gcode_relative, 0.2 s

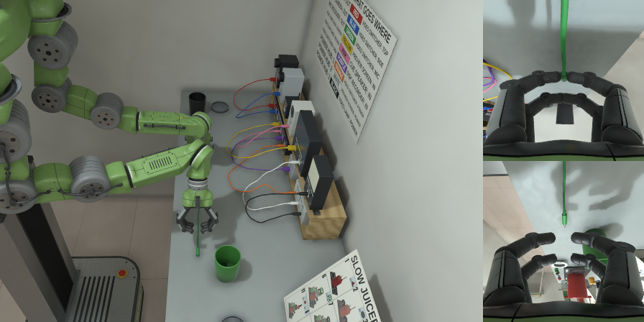R 500 -137 94, 0 -42 -91, 100 0 0, 20, tips 19 -18 130, 18 18 130, -18 18 131, -18 -18 130. L 502 337 40, 1 53 -85, -100 1 0, 6, tips 19 11 131, 18 -11 131, -18 -5 130, -18 5 129. Base. Camera 501 -859 1070, 11 73 -68, 99 -7 9

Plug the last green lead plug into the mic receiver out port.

T1 G91 G1 X0.3 Y-1.5 Z-3.3 A-1.8 B0.2 C0.0 S20.5
T2 G91 G1 X0.0 Y0.0 Z0.0 A0.0 B0.0 C0.0 S0.0
